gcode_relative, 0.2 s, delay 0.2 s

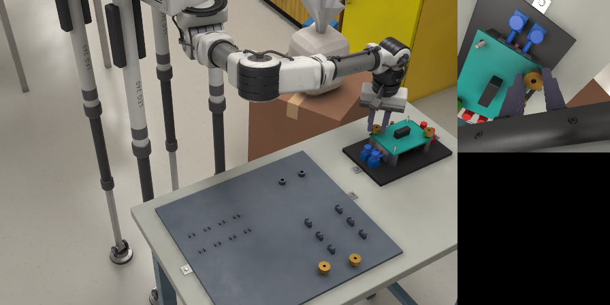R 677 213 79, 0 0 -100, -85 -52 0, 23. Base. Camera 1258 -885 1038, -54 52 -66, 70 72 0

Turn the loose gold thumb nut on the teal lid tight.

G91 G1 X-0.5 Y-0.1 Z-0.3 A0.0 B0.0 C-2.2 S33.3
